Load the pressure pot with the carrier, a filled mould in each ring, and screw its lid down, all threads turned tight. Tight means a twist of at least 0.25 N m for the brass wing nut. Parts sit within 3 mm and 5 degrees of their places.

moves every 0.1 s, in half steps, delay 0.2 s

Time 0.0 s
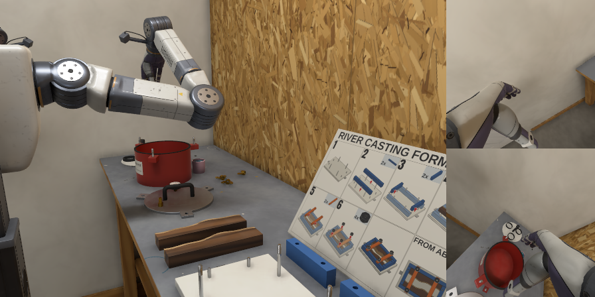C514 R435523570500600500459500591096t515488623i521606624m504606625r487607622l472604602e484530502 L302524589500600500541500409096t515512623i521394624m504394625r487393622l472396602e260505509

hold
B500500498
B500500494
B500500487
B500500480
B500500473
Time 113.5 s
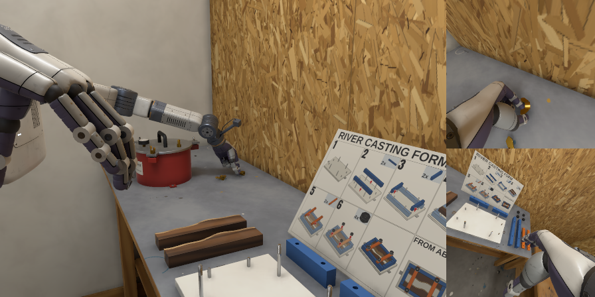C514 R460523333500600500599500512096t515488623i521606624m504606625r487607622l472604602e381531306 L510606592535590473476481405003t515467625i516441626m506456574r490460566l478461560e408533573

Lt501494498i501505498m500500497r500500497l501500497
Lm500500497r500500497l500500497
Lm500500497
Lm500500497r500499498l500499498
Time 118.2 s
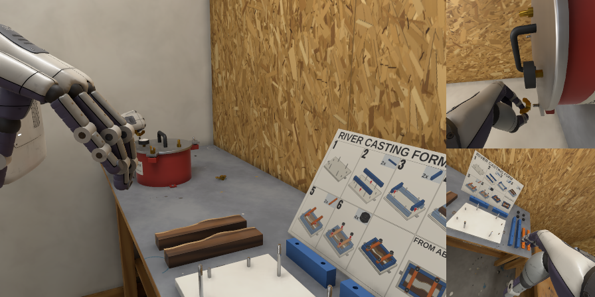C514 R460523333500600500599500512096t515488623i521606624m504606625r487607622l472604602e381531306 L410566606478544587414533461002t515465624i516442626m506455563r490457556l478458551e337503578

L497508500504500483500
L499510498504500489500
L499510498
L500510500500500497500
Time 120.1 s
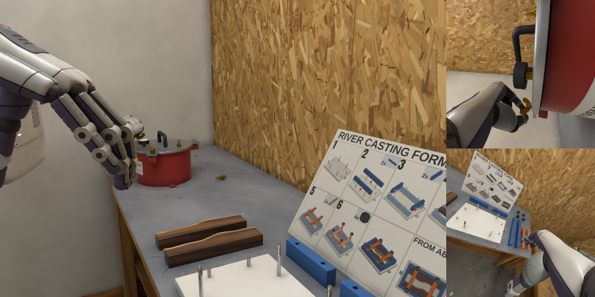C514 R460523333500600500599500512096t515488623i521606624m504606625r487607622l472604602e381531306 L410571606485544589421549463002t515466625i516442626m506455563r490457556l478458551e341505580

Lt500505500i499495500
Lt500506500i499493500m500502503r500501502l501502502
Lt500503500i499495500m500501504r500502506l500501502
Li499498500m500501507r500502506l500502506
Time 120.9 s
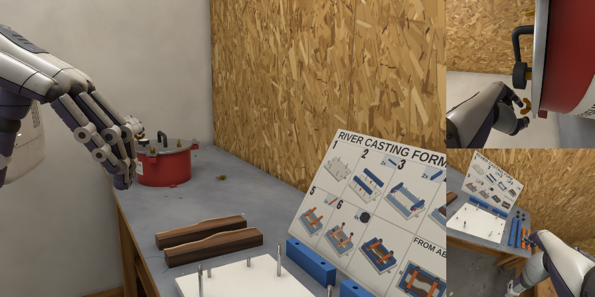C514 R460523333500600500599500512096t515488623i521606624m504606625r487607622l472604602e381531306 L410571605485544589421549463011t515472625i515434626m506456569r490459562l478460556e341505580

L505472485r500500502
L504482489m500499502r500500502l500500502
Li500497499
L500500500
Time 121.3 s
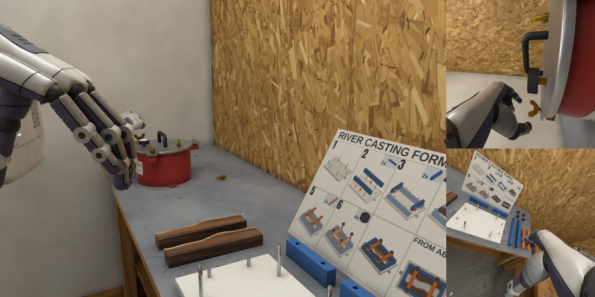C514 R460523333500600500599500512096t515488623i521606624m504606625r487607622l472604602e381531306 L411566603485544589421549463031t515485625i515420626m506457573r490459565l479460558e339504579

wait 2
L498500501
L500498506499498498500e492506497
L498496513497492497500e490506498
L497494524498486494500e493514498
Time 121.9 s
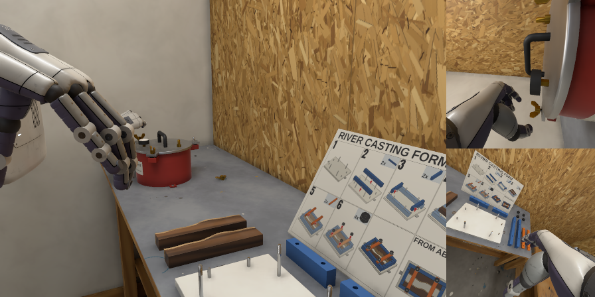C514 R460523333500600500599500512096t515488623i521606624m504606625r487607622l472604602e381531306 L411565602485544589421549463035t515488625i515419625m506457574r490459566l479461560e339504579

L493490532497482490500e492514497
L491488542494476487500e486516496
L488486547490472485500e486522493
L485488550487468482500e485524495
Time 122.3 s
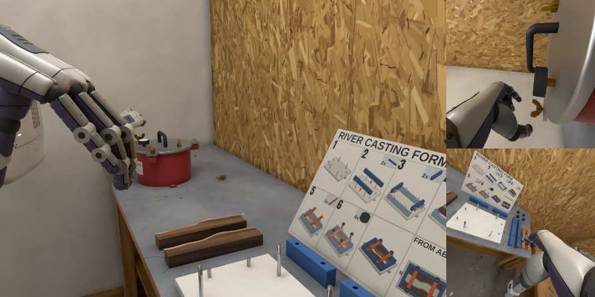C514 R460523333500600500599500512096t515488623i521606624m504606625r487607622l472604602e381531306 L410564606480546587426551456035t515488625i515419625m506457574r490459566l479461560e337507579

L483488551485464479500e488528495
L482490550480462477500e489534494
L482492547477460473500e489540494
L484496540472462471500e491546492
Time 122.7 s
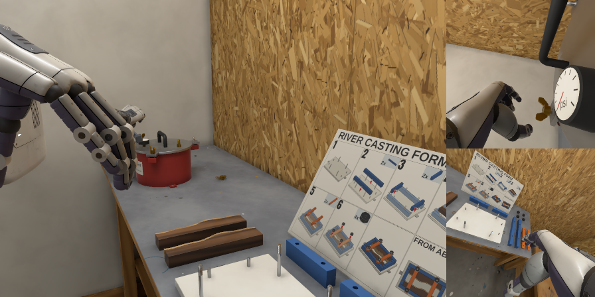C514 R460523333500600500599500512096t515488623i521606624m504606625r487607622l472604602e381531306 L407562615469556577444555438035t515488625i515419625m506457574r490459566l479461560e335511577

L487500535470462468500e495546494
L492504528466464466500e498548494
L499506520464468465500e500546494
L506508513463472463500e503546495
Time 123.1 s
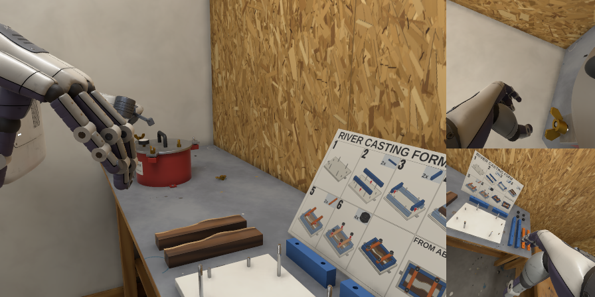C514 R460523333500600500599500512096t515488623i521606624m504606625r487607622l472604602e381530306 L404562623464574556473549417035t515488625i515419625m506457574r490459566l479461560e333519576

L511506506464476465500e509546495
L514506501464480468500e512544495
L519504497465484469500e513538497
L522502495470488471500e513534497
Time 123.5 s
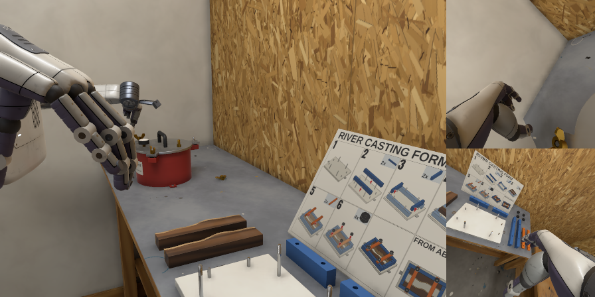C514 R460523333500600500599500512096t515488623i521606624m504606625r487607622l472604602e381531306 L405564625475592530501531405035t515488625i515419625m506457574r490459566l479461560e333528575

L520500493475490474500e510530497
L518500493480494480500e511522498
L512500495485496486500e509516498
L509498498489498491500
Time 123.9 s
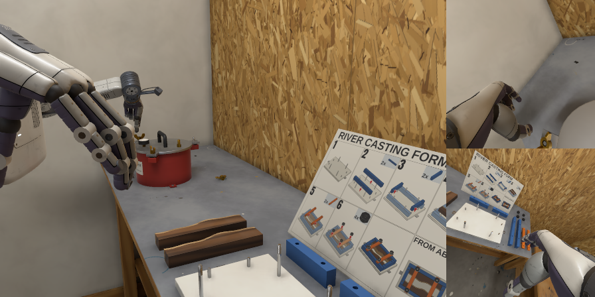C514 R460523333500600500599500512096t515488623i521606624m504606625r487607622l472604602e381531306 L409565623493599508513509401035t515488625i515419625m506457574r490459566l479461560e336535574

L504500499
hold
hold
hold
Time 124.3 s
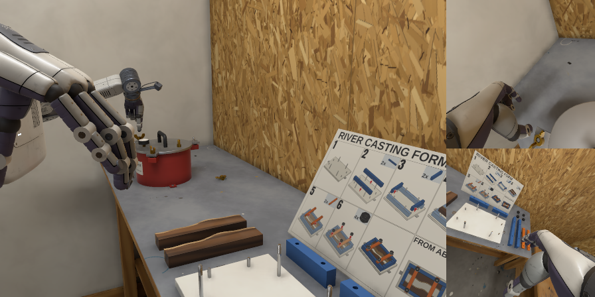C514 R460523333500600500599500512096t515488623i521606624m504606625r487607622l472604602e381530306 L411565622500600500516500401035t515488625i515419625m506457574r490459566l479461560e337537574

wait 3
L500510500
L500522500
L500528500
L500524500
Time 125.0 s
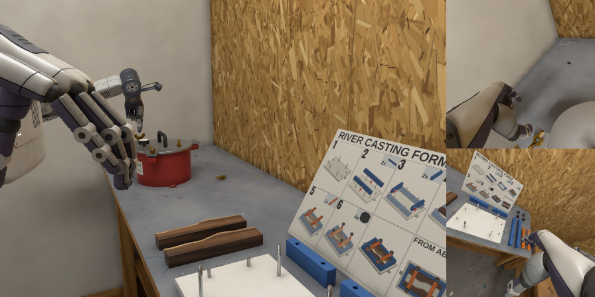C514 R460523333500600500599500512096t515488623i521606624m504606625r487607622l472604602e381530306 L411566622500600500516500401035t515488625i515419625m506457574r490459566l479461560e337537574

L500516500
L503510500
L516504500
L529502496
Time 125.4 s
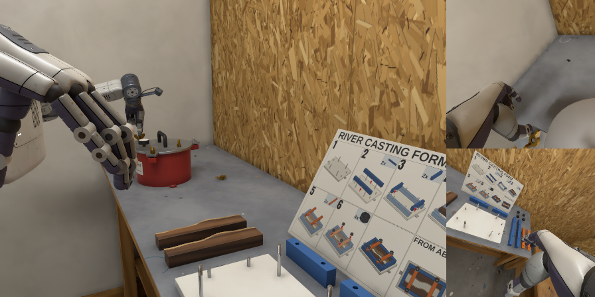C514 R460523333500600500599500512096t515488623i521606624m504606625r487607622l472604602e381530306 L411570622500600500516500401035t515488625i515419625m506457574r490459566l479461560e336538574

L532500485e518468518
L526500472e512460516
L513500460e497468508
L498500454t503504500
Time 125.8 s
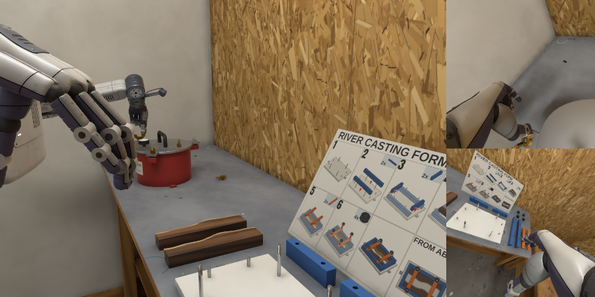C514 R460523334500600500599500512096t515488623i521606624m504606625r487607622l472604602e381531306 L416571620500600500516500401032t513485624i515419625m506457574r490459566l479461560e339535576

L480500462t502505500
L467500473
L458500491t499505499
L456502504t497504499
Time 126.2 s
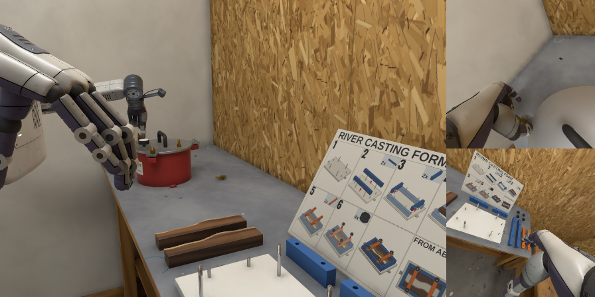C514 R460523333500600500599500512096t515488623i521606624m504606625r487607622l472604602e381531306 L415571613500600500516500401033t518486625i515419625m506457574r490459566l479461560e337531576

L462502520
L472500532t495501500
L488500542t495499500e499504498
L504500544t495496500e514500507
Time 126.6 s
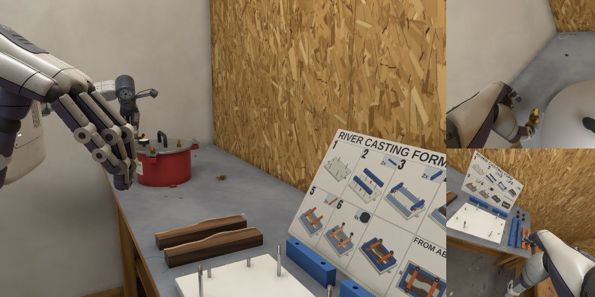C514 R460523333500600500599500512096t515488623i521606624m504606625r487607622l472604602e381531306 L408571614500600500516500401039t518492624i515419625m506457574r490459566l479461560e331534572

L521502537t496494500
L535500528t498492500
L542500512t501491501
L541500496t504492501
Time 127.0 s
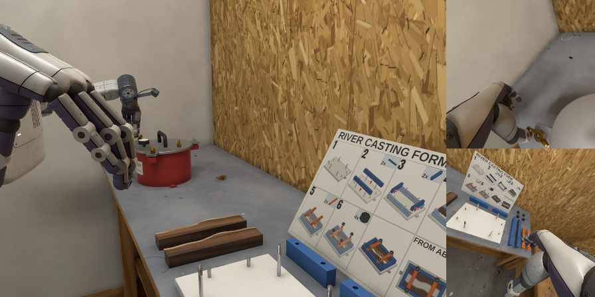C514 R460523333500600500599500512096t515488623i521606624m504606625r487607622l472604602e381530306 L409571621500600499516500401041t510493624i515419625m506457574r490459566l479461560e332534573

L537500479t507494501
L529502467t508497500
L514502459t508501500
L496502456t506504500e492512494
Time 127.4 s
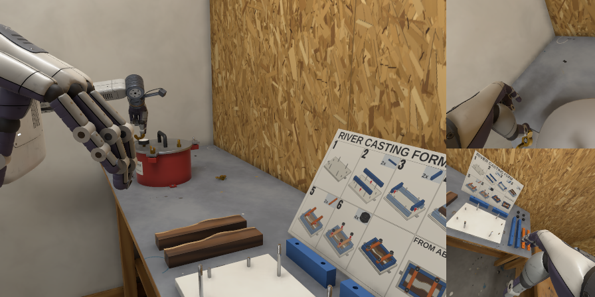C514 R460523334500600500599500512096t515488623i521606624m504606625r487607622l472604602e381530306 L416571620500600500515500401029t511482624i515419625m506457574r490459566l479461560e338530577

L477502461t503506501
L465500472t501508501
L457500490t498508501
L457500505t497507500
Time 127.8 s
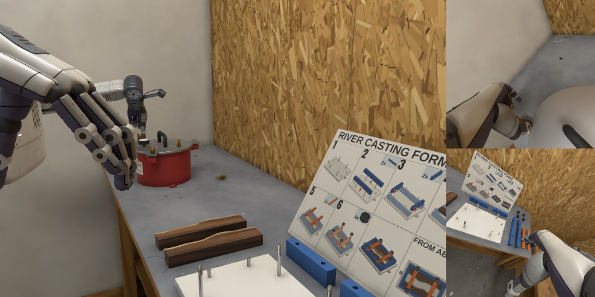C514 R460523333500600500599500512096t515488623i521606624m504606625r487607622l472604602e381531306 L415571613500600500516500401030t520483624i515419625m506457574r490459566l479461560e337531576

L464502523t495505500
L475500535t494502499
L488500542t493499499e499504498
L505500543t493496499
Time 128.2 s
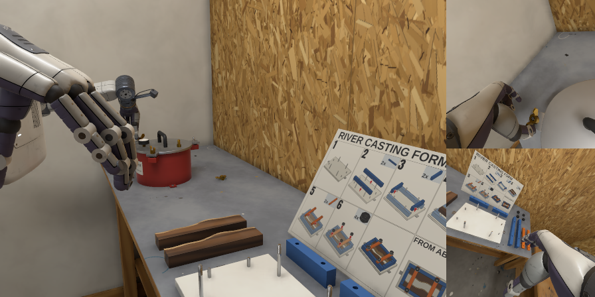C514 R460523333500600500599500512096t515488623i521606624m504606625r487607622l472604602e381531306 L408571614500600500516500401040t520493625i515419625m506457574r490459566l479461560e331534572

L521500537t495493500
L535500528t498491500
L542500512t501491500
L543500495t504491500
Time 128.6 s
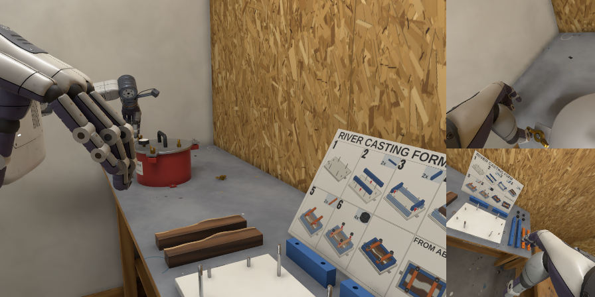C514 R460523333500600500599500512096t515488623i521606624m504606625r487607622l472604602e381531306 L409571621500600499516499401041t510494624i515419625m506457574r490459566l479461560e332533573

L537500479t506494501
L528502465t508497501
L512502458t508501501e503504500
L496502456t507504501e492510494
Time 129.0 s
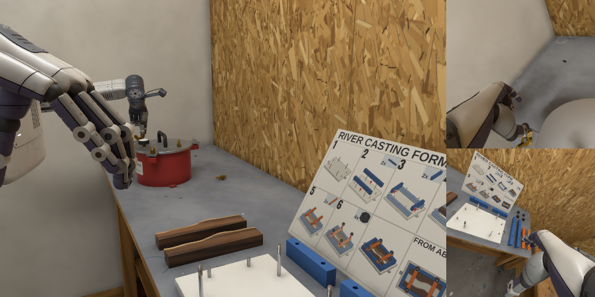C514 R460523334500600500599500512096t515488623i521606624m504606625r487607622l472604602e381531306 L416571620500600500515500401029t510482624i515419625m506457574r490459566l479461560e338530577

L477502464t504506501e477518486
L464500473t501508500e467518481
L458500491t498508500e465520478
L458500507t496507500
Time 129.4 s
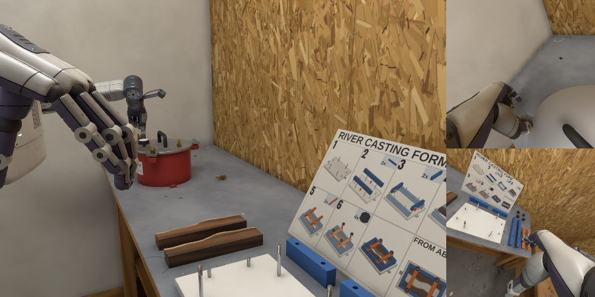C514 R460523333500600500599500512096t515488623i521606624m504606625r487607622l472604602e381531306 L415571613500600500516500401030t520482625i515419625m506457574r490459566l479461560e337531576

L464502523t495505500
L473502533t494502500
L491500542t493499500
L507500544t494496500
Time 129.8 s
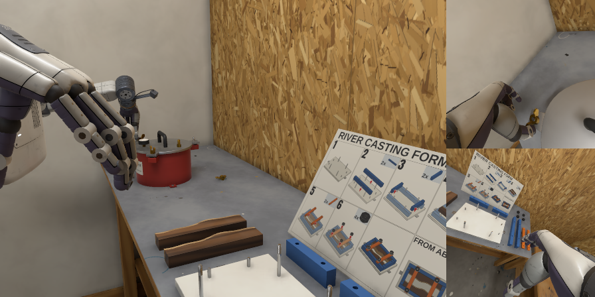C514 R460523333500600500599500512096t515488623i521606624m504606625r487607622l472604602e381531306 L408571615500600500516500401040t520493625i515419625m506457574r490459566l479461560e331534572

L524500537t495493499
L535500525t498491499
L542500509t501491500e535490520
L543500495t504492500
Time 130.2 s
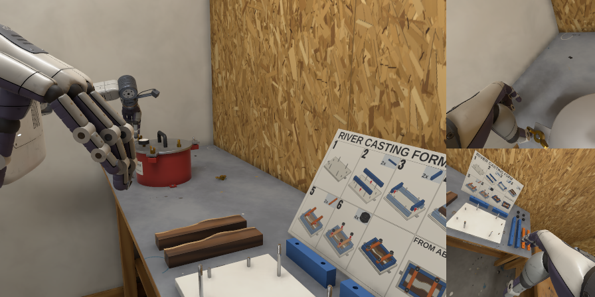C514 R460523333500600500599500512096t515488623i521606624m504606625r487607622l472604602e381531306 L409572621500600499516499401040t510493624i515419625m506457574r490459566l479461560e332533573

L539500477t506494501
L525500465t508497501
L510502457t508502501
L493502456t507505501
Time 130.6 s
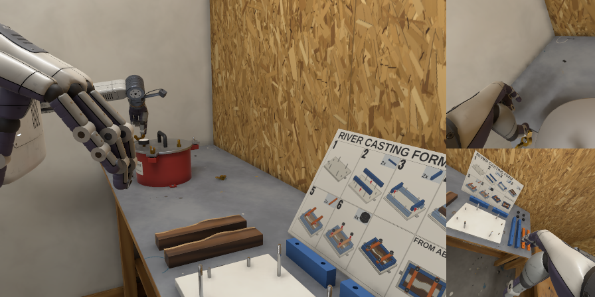C514 R460523334500600500599500512096t515488623i521606624m504606625r487607622l472604602e381531306 L416571620500600500515500401029t510482624i515419625m506457574r490459566l479461560e338530577

L476502463t504507500
L464500476t501508500
L458500494t498508500e465520478
L460500508t496506500e468522478
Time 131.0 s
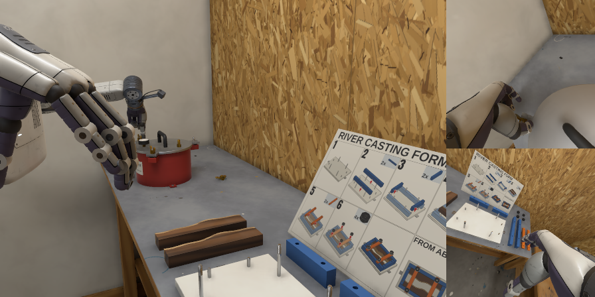C514 R460523333500600500599500512096t515488623i521606624m504606625r487607622l472604602e381531306 L414572613500600500516500401030t520483624i515419625m506457574r490459566l479461560e337531576

L466502524t494505500
L475500535t493502500
L491500542t493498500
L508500543t494495500
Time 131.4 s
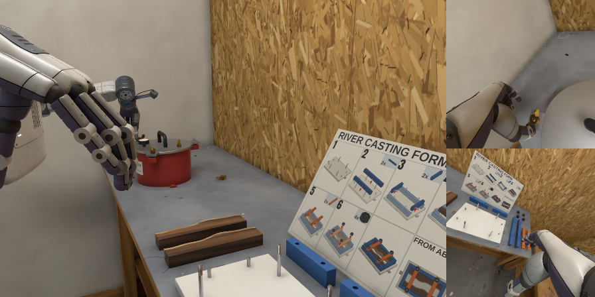C514 R460523333500600500599500512096t515488623i521606624m504606625r487607622l472604602e381531306 L408572615500600500516500401040t519493624i515419625m506457574r490459566l479461560e331534572

L526500536t496493500
L536500524t499491500
L541502507t502491500
L539502490t505491500e530488516
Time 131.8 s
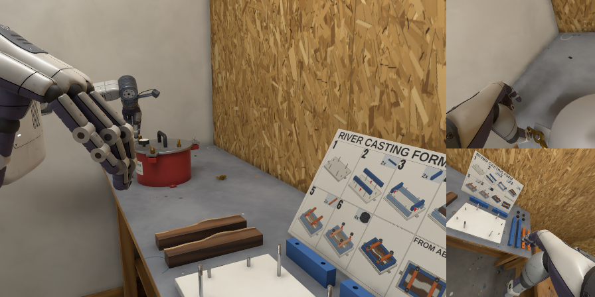C514 R460523333500600500599500512096t515488623i521606624m504606625r487607622l472604602e381531306 L409572622500600499516499401041t510494624i515419625m506457574r490459566l479461560e332533573

L532500475t506494500e522496510
L521500469t507497500
L511496482t508502501
L503490500t508507501
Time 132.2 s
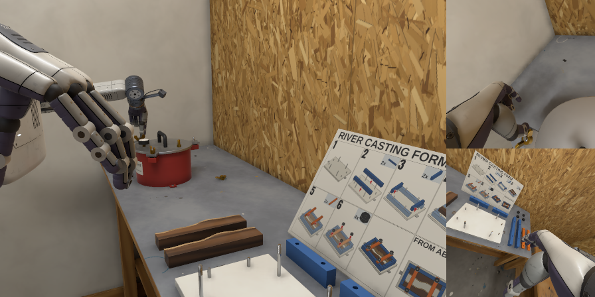C514 R460523334500600500599500512096t515488623i521606624m504606625r487607622l472604602e381531306 L415572620500600500516500401028t510481623i515419625m506457574r490459566l479461560e338530577

L492472515t508510501
L484458519t504509501
L483464514t499505500
Lt496502500
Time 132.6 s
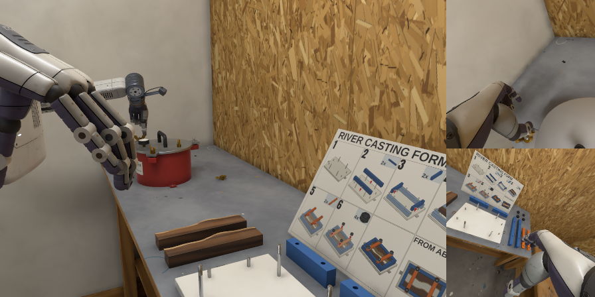C514 R460523333500600500599500512096t515488623i521606624m504606625r487607622l472604602e381531306 L415568620500600500515500401032t519485624i515419625m506457574r490459566l479461560e338530577

L498498501t496500500
hold
hold
hold
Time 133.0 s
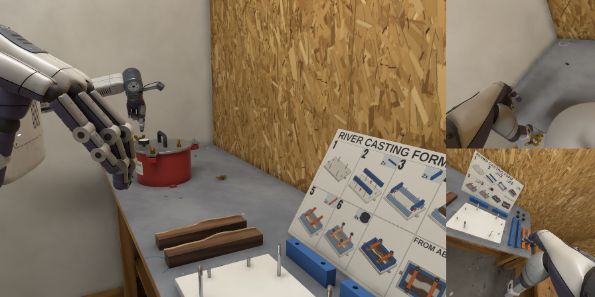C514 R460523333500600500599500512096t515488623i521606624m504606625r487607622l472604602e381531306 L414565622500600500516500401036t515488624i515419625m506457574r490459566l479461560e337530576

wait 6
R500496500 L500496500
R500482500e499482498 L500482500e502488499
R500464500e500464500 L500464500e502470499
R500450500e500450500 L500450500e500454500
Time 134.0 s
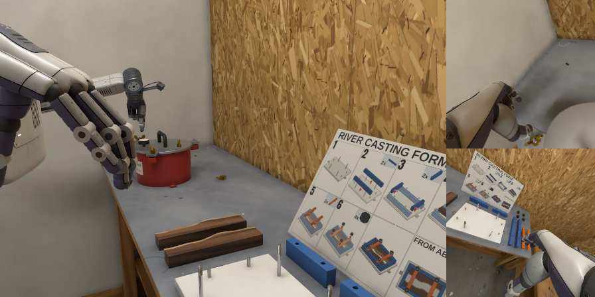C514 R460523333500600500599500512096t515488623i521606624m504606625r487607622l472604602e381530306 L414565622500600500516500401035t515488624i515419625m506457574r490459566l479461560e337530576

R500444500e504448499 L500444500e501450502
R500446500e504450499 L500446500e501452502
R500452500e500452500 L500452500e500454500
R500466500e491460502 L500466500e499454498
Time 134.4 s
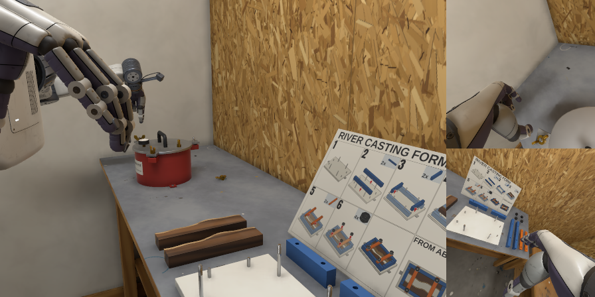C514 R460513333500600500599500512096t515488623i521606624m504606625r487607622l472604602e381522305 L414555622500600500516500401035t515488624i515419625m506457574r490459566l479461560e338523576

R500482500 L500482500
hold
hold
hold
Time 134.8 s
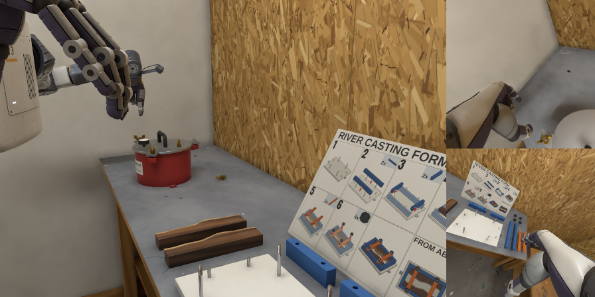C514 R460507333500600500599500512096t515488623i521606624m504606625r487607622l472604602e381514306 L414549622500600500516500401035t515488624i515419625m506457574r490459566l479461560e338514576

hold
L500498500
L507498496501504502500
L521498490501508502500
L543500479500520503500
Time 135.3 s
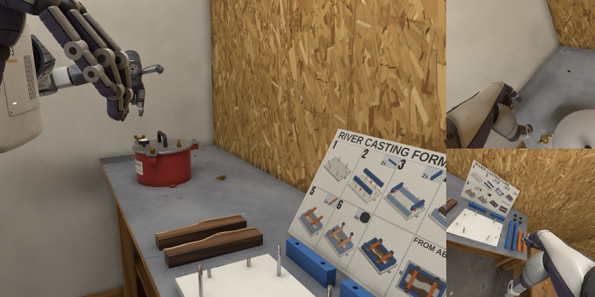C514 R460507333500600500599500512096t515488623i521606624m504606625r487607622l472604602e381514306 L414549622500600500516500401035t515488624i515419625m506457574r490459566l479461560e337515576

L569500467501530504500
L588502456502540506500
L600502451502544506500
L603500448502546506500
